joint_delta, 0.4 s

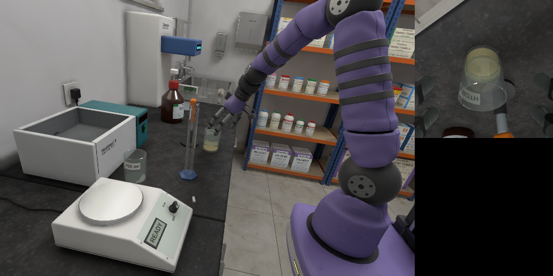R joints 38 18 -16 113 29 29 -135, 415 -380 123, 35 -21 -91, 50 87 0, 99, tips 18 -57 147, 18 57 147, -18 57 147, -18 -58 147. Torso joints 556. Camera 376 477 448, 10 -91 -41, -98 -16 11

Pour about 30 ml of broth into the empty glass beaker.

R523571535468537462473488t500505500i500493500m500493500r500509500
